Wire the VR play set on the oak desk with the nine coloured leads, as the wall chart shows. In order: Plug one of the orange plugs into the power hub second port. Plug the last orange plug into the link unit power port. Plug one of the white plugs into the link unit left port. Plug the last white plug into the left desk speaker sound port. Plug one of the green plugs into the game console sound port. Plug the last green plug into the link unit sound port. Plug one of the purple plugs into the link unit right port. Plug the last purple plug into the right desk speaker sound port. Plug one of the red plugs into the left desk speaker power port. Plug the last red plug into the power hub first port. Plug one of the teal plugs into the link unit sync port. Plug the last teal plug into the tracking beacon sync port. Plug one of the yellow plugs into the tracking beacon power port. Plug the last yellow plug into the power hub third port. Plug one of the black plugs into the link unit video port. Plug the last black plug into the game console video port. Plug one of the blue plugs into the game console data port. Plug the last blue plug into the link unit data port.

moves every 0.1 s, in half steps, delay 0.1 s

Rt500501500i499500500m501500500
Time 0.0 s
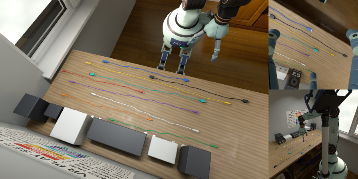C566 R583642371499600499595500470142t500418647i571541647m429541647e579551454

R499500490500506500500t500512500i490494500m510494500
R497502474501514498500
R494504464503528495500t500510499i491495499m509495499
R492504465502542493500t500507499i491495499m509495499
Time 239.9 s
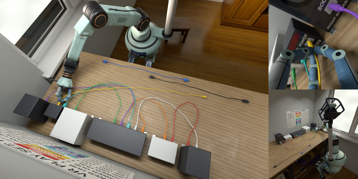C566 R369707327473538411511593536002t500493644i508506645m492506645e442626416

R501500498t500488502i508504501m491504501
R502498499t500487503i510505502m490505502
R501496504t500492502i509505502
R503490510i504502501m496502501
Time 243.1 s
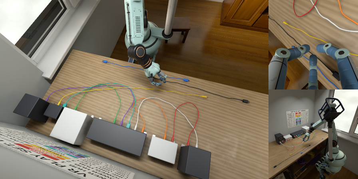C566 R538691349558578475428563530017t500483647i515508647m486508646e494591435

R587506504502490499500
R566510504
R538508502
R513502501
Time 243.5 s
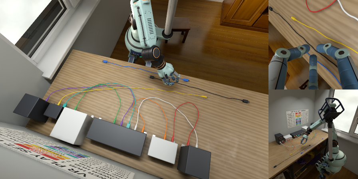C566 R552692350559578478427563527017t500483647i515508647m486508646e497592431

hold
hold
hold
B500504500
B500510500
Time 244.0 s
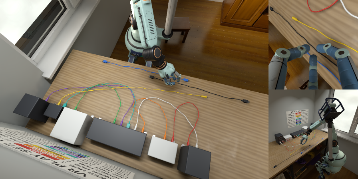C566 R552692350559578478427563527017t500483647i515508647m486508646e498592431

B500517500
B501522500
B501527500
B501532500
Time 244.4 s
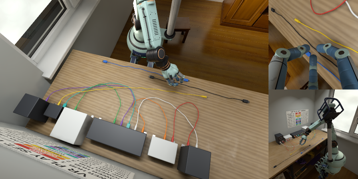C566 R560692348559578478427563527017t500483647i515508647m486508646e506592428

B500534500
B500534500
B500533500
B501532500
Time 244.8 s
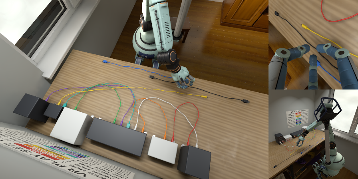C566 R574692343559578478427563527017t500483647i515508647m486508646e520592424

B501529500
B501524500
B500519500
B500512500
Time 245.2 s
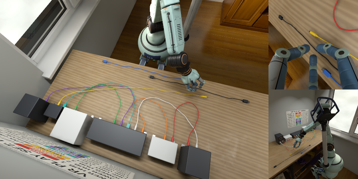C566 R585692339559578478427563527017t500483647i515508647m486508646e531592420

B500505500
hold
hold
hold
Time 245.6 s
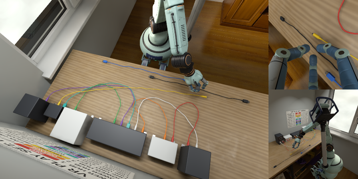C566 R587692338559578478427563527017t500483647i515508647m486508646e532592420

hold
R500528500
R501556498
R501568498
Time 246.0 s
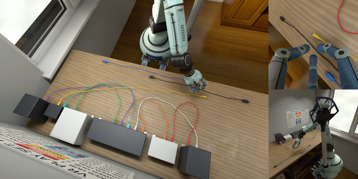C566 R587696338559578478427563527017t500483647i515508647m486508646e533593416

R499560498
R500534500
R500512500
hold
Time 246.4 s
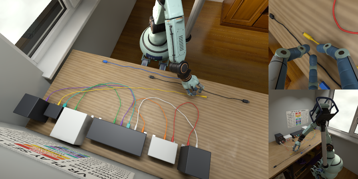C566 R587706338559578478427563527017t500483647i515508647m486508646e534596411

hold
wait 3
R498498501
hold
hold
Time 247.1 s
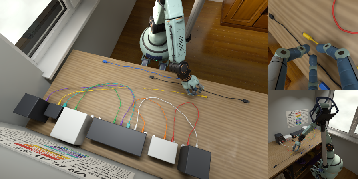C566 R587706338559578478427563527017t500483647i515508647m486508646e533596411

hold
R513502494500496500500
R526504488500490500500
R535508486500488500500
R537510485500488500500
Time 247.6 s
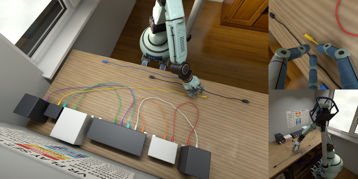C566 R591706337560578481426563524017t500483647i515508647m486508646e535598408

R535516486500488500500
R533520486500490500500
R524522489
R515522494
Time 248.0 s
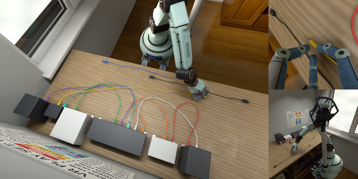C566 R598710334561578486424563518017t500483647i515508647m486508646e539602402

R508518498
R504514499
R500508500
Ri500501500
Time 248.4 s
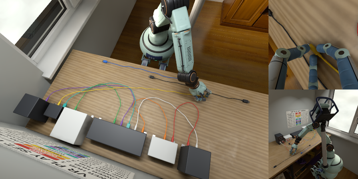C566 R600714333561578485424563518017t500483647i514507646m486508646e540604400

Rm500501501
hold
Ri501503501
Rm499502501
R500504500i499502500m500501500
Rt500505498i494498498m505498498
Rt500510496i488495494m512495494
Rt500514493i483492490m517491490
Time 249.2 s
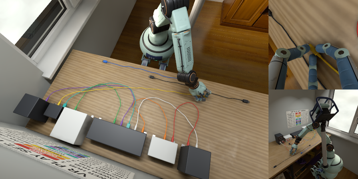C566 R599714333561578485424563518011t500486646i512506645m488506645e540604400

Rt500509495i485493491m515493491
Rt500514491i475488482m525488482
Rt500518487i469485473m531486473
R500498500t500517488i470486474m530486474
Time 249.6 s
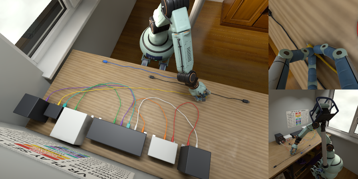C566 R599714333561578485424563518001t500495641i510502644m490502644e540604400

R500494500
R502492499t500515490i470487475
R502492499
R500490500
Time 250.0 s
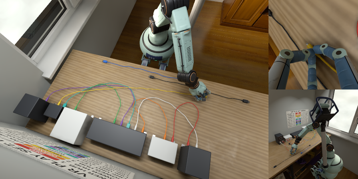C566 R600713333561578485424563518000t500496640i510502644m490502644e539603400

R500486500
R500482500
R500480500
R500478500
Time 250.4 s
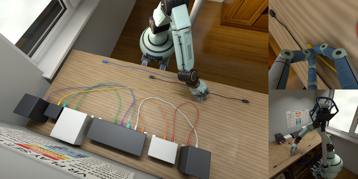C566 R600710333561578485424563518000t500496640i510502644m490502644e539602402

R500476500
R500482500
R500492500
hold
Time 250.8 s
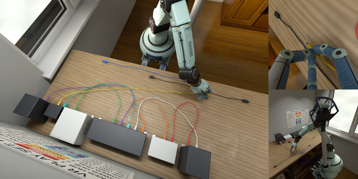C566 R600705333561578485424563518000t500496640i510502644m490502644e538600404

R500500500
hold
R498488501498502499500
R495468497493504498500
R486452494490512495500
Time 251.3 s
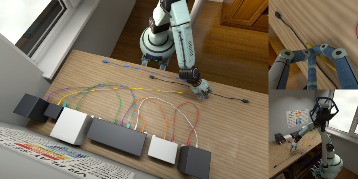C566 R599704333561577484425564518000t500496640i510502644m490502644e537599407

R474448489489524491500
R462452482487534489500
R451458475487540489500
R439466470489544491500
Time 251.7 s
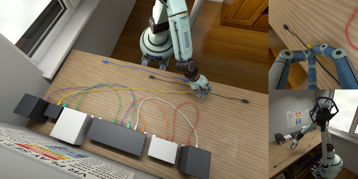C566 R593693329561571465434570526000t500497640i510502644m490502644e533593417

R434476465492544494500
R429484462493546498500
R428488460496546499500
R426494461500546500500
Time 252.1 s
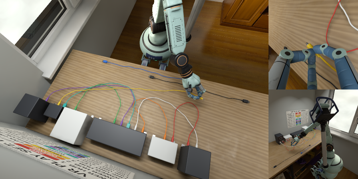C566 R578688321549565442448575541000t500497640i510502644m490502644e531591422

R423496458502546499500
R428498458504544501500
R435500462504538501500
R430504460506542500500
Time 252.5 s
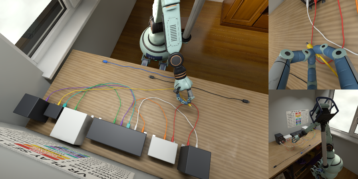C566 R561687312528567431465574557000t500497640i510502644m490501644e530591422

R409512445508554498500
R406518440510558497500
R422520447508548498500
R436522450508542498500
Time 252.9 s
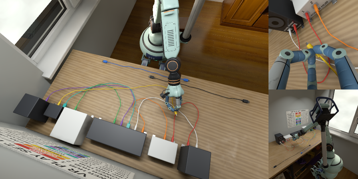C566 R542691301503571429491570570000t500497640i510502644m490501644e531595413

R438530445508542498500
R445538441509540495500
R456542442511536495500
R469540449507526496500
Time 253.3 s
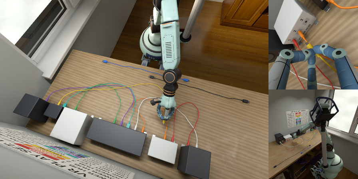C566 R529698290486576436515565574000t500497640i510502644m490501644e531603400

R479534456502512499500
R487524470500504500500
R496510485
hold
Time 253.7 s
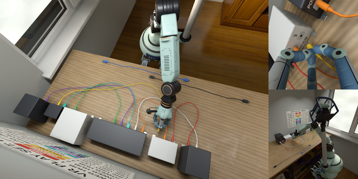C566 R525705283482578440522563575000t500497640i510502644m490501644e531609393

hold
R500500500
R497502497498498501500
R492502488498496501500
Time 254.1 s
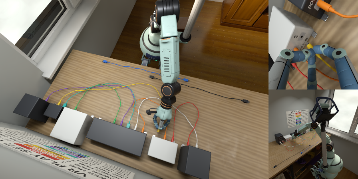C566 R525705282482577439522563574000t500497640i510502644m490501644e531609393

R491502482498496501500
R493502481
R494500485
R496500487
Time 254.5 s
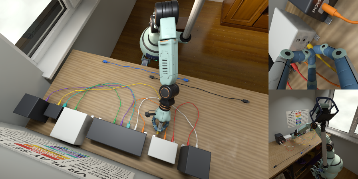C566 R524705279483577438520564574000t500497640i510502644m490501644e530611391

R497500488
R497500490
R496500495
hold
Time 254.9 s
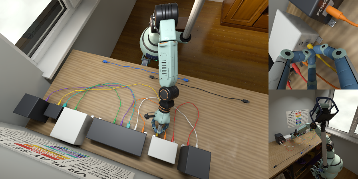C566 R523705277483577438520564574000t500497640i510502644m490502644e530612390

R499500496
hold
hold
R498500494
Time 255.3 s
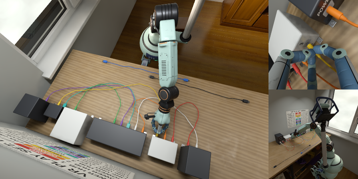C566 R523705277483577438520564574000t500497640i510503644m490502644e530613390

R497500490
R497500488
R495500489t500513491i471486475m530486475
R496500493t500506496i478490483m523491483
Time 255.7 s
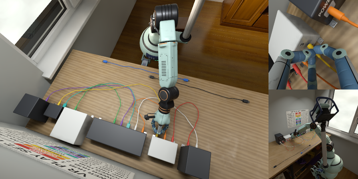C566 R523705276483577439520564574000t500498639i509503644m490502644e530613389

R498500499498500501500t500493503i494499496m507500496
R499502504490502503500t500483507i506506502m495507502
R501504510483502505500t500484506i508507503m492508503
R506504513481502506500i509508503m491508503
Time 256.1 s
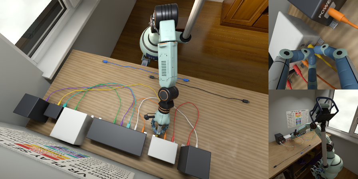C566 R522705276481574435520568571010t500487644i511506644m488505644e530612390

R505504511481502506500i505504502
R503504510481502507500i501501501m499501501
R503506510479502508500i500499500
R505508511471502508500
